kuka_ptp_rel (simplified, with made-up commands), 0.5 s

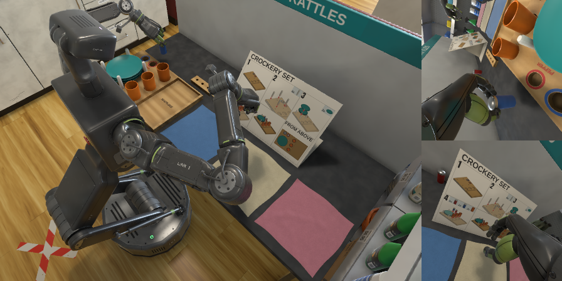R joints 127 71 -102 127 -100 86 -115, 414 -286 1020, 0 1 -100, 98 -18 0, 21, tips 15 29 124, 24 65 125, 7 65 125, -10 40 66, -21 39 59. L joints 74 81 -69 95 122 -61 -94, 486 382 919, 52 1 -86, -3 100 -1, 29, tips 15 -25 124, 23 -68 125, 6 -69 125, -10 -42 58, -22 -41 53. Torso joints 322. Base. Camera -82 -699 1753, 37 44 -82, 77 -64 0

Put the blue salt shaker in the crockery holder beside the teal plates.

R: GRIP(20.7)
L: PTP_REL {A1 -3.42, A2 10.56, A3 -0.42, A4 3.60, A5 7.46, A6 -0.85, A7 -9.21}
L: GRIP(14.0)
